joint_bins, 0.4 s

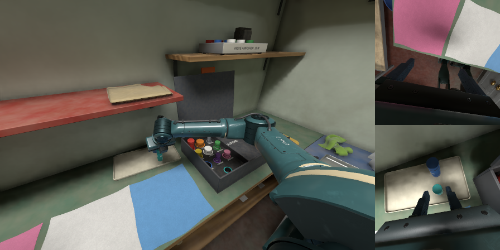R joints 78 43 -85 99 49 -74 -111, 586 -207 89, 56 -8 -82, -13 -99 0, 41. L joints 110 70 -91 129 -73 100 -120, 330 269 210, 0 0 -100, 0 -100 0, 110. Torso joints 366. Base. Head -33 30. Camera 105 -49 497, 73 -47 -50, -55 -84 0

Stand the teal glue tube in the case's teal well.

133 128 121 127 131 131 130 95 129 128 129 127 129 129 128 255 126 128 128 128 128 128
